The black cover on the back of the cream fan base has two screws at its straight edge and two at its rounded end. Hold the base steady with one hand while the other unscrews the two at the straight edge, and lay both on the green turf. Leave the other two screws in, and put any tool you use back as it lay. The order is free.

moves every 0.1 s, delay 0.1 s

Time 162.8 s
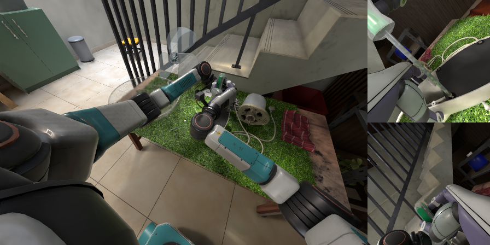C551 R537568358485500599597479515014t516532621i521561623m505560622r488560619l473559608e577583252 L552613371524597508411518542071t515494622i521404621m504412623r487414620l472412605e465575324

R505504503496466494500e541498466
R504504503496466494500e533498468
R504504503496466495500e527495475
R504504503497467495500e522490484
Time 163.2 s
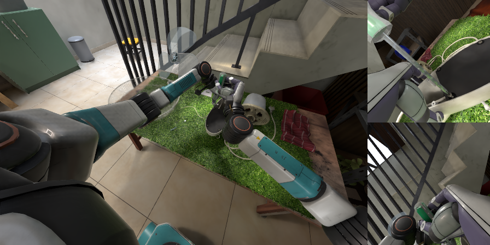C551 R537568359440508580576474559014t517532621i521561623m505559623r488560619l473559608e591581240 L552613371524597508411518542071t515494622i521404621m504412623r487414620l472412605e465575324

R503503503497469495500e520482494
R503503503497471495500
R503504503498473496500
R502504503498475496500
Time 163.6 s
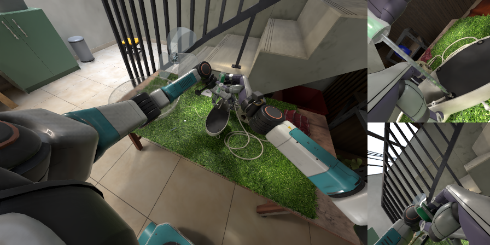C551 R537568360414514548543472586014t517532621i521561623m505559623r488560619l473559608e598573241 L552613371524597508411518542071t515494622i521404621m504412623r487414620l472412605e465575324

R501504503497477496500t497524490m500498499
R501504503497478496500e496484520
R501504503497477496500e490487524
R500505503498476496500e485484530
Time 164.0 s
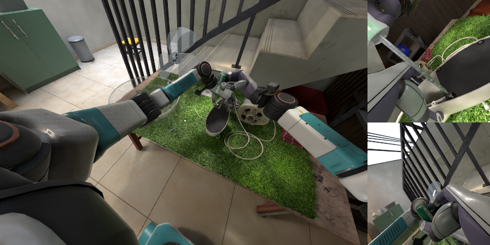C551 R536568360404520517512473596013t517532621i521561623m505559623r488560619l473559608e596565250 L552613371524597508411518542071t515494622i521404621m504412623r487414620l472412605e465575324

R499505503498475495500e478480536
R499505503498477495500
R500505502498481496500
R500503499498488498500
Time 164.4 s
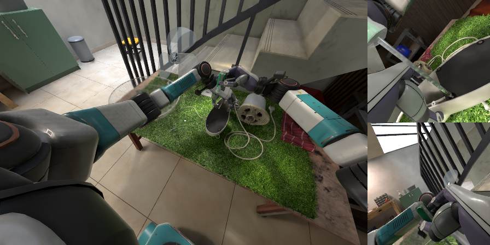C551 R536568361404525486480476595013t517532622i521561623m505559623r488559619l473559608e586556265 L552613371524597508411518542071t515494622i521404621m504412623r487414620l472412605e465575324

R500501498499496499500
R501501497500505500500
R501501496501512501500
R502501495502516502500
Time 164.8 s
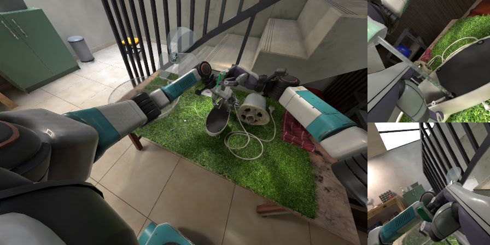C551 R536567360404525489483476596014t516532622i521561623m505559623r488560619l473559608e587556264 L552613371524597508411518542071t515494622i521404621m504412623r487414620l472412605e465575324

R501501495502519503500
R501501495502519503500
R501501495502519503500
R500501496502518503500
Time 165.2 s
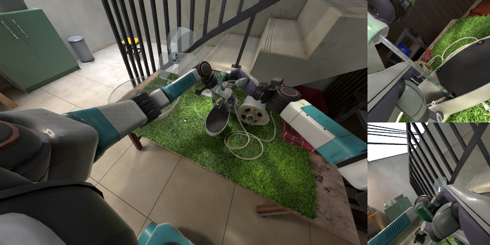C551 R536567360403521516510474596013t515532621i521561623m505560623r488560619l473559608e596563251 L552613371524597508411518542071t515494622i521404621m504412623r487414620l472412605e465575324

R500501496502517503500
R500501496502518503500
R499501495501519503500
R498501495502519503500
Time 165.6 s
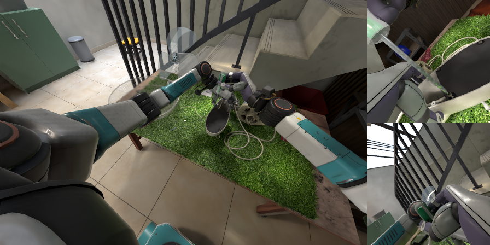C551 R537567359412515545540473587014t515532621i521561623m505560623r488560619l473559608e599570241 L552613371524597508411518542071t515494622i521404621m504412623r487414620l472412605e465575324

R498501496502520503500
R498501496502522503500e488521494
R497501496502524503500e481524497
R497501496503526504500e472529500
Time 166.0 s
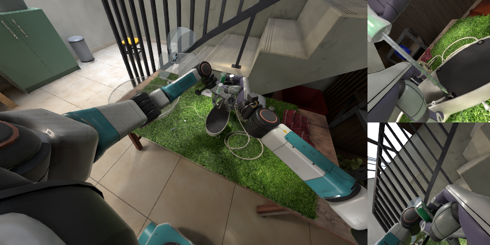C551 R537567359431510572567473569014t515532621i521561623m505560623r488560619l473559608e594579239 L552613371524597508411518542071t515494622i521404621m504412623r487414620l472412605e464575324

R497501496503527504500e465530503
R496501496503527504500e459529506
R496501497503528504500e453527510
R495501498503528504500e448522513
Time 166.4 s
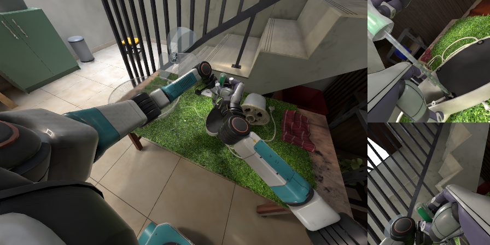C551 R537568358464504593590476535014t515532621i521561623m505560623r488560619l473559608e577591241 L552613371524597508411518542071t515494622i521404621m504412623r487414620l472412605e464575324

R495501498503528505500e447515516
R496501498502527504500e453506520
R496501499502525504500e465496525
R496501500502520503500e476489525
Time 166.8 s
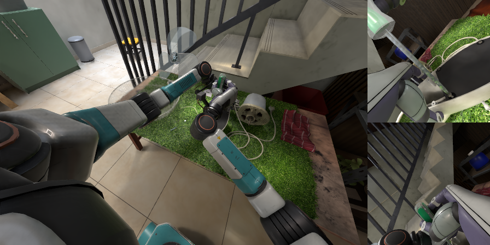C551 R536568357503499600598482497014t515532621i521561623m505560623r488560619l473559608e558593249 L552613371524597508411518542071t515494622i521404621m504412623r487414620l472412605e465575324

R497501501501515502500e484488520
R499501501501509501500
hold
hold
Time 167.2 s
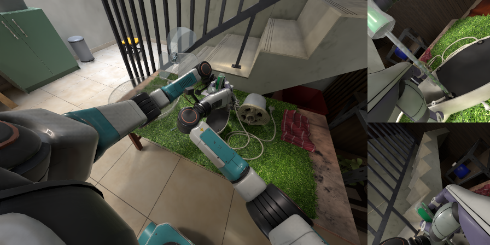C551 R536568357517498598597484482014t515532621i521561623m505560623r488560619l473559608e554590255 L552613371524597508411518542071t515494622i521404621m504412623r487414620l472412605e465575324

R501503501e504498502
R501505501499498499500e510495502
R503505501498492498500e524494498
R504504502498484498500e532500488
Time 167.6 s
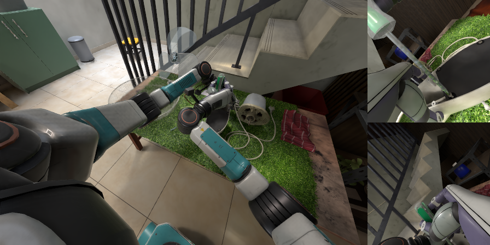C551 R536568357512498599598483487013t515532621i521561623m505560623r488560619l473559608e559589255 L552613371524597508411518542071t515494622i521404621m504412623r487414620l472412605e465575324

R506503503497476496500
R505503503497470495500
R506504503497467495500e553490473
R505504503496466495500e544493470
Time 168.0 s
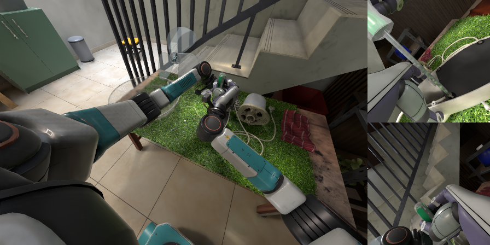C551 R537568358473502596594477527013t516532621i521561623m505559622r488560619l473559608e578587246 L552613371524597508411518542071t515494622i521404621m504412623r487414620l472412605e464575324

R504504503496466494500e535494472
R503504503497466494500e533487480
R504503503497467495500
R504503503497469495500
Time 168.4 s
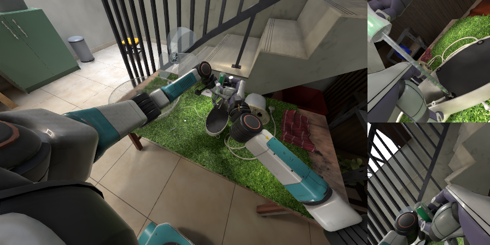C551 R536568359432509572568473568013t516532621i521561622m505559622r488560619l473559608e592581239 L552613371524597508411518542071t515494622i521404621m504412623r487414620l472412605e465575324

R503503503497471495500
R502504503497473496500
R502504503497475496500
R501504503498477496500
